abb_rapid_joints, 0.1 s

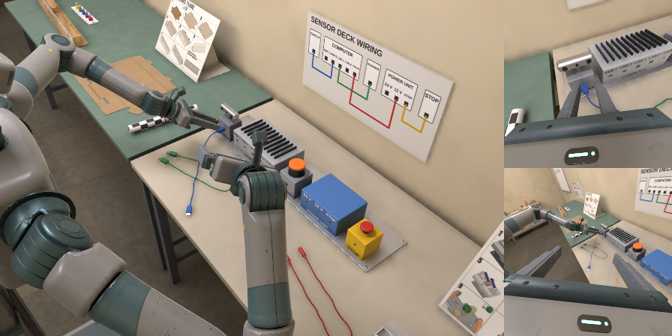R joints 43 54 -6 130 -72 75 18, 484 -190 434, 27 86 -44, 79 -46 -40, 128. L joints 84 57 -115 103 11 -32 -92, 747 333 98, 79 -18 -58, -22 -98 0, 36. Torso joints 743. Base. Camera 84 -841 1100, 43 60 -68, 81 -58 -1
T_ROB_R: MoveAbsJ [43.1,53.9,-6.0,130.3,-71.9,75.3,17.6], vmax, fine, tool0;
T_ROB_R: g_MoveTo 128.0;
T_ROB_L: MoveAbsJ [83.8,57.0,-115.0,103.1,11.1,-31.9,-92.2], vmax, fine, tool0;
T_ROB_L: g_MoveTo 35.8;
Set_torso [743.2];
Set_base [0.0,0.0,0.0];

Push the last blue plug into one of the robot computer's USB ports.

T_ROB_L: MoveAbsJ [82.5,60.5,-113.8,101.3,4.6,-17.5,-95.0], vmax, fine, tool0;
T_ROB_L: g_MoveTo 39.8;
Set_base [0.2,0.0,0.0];
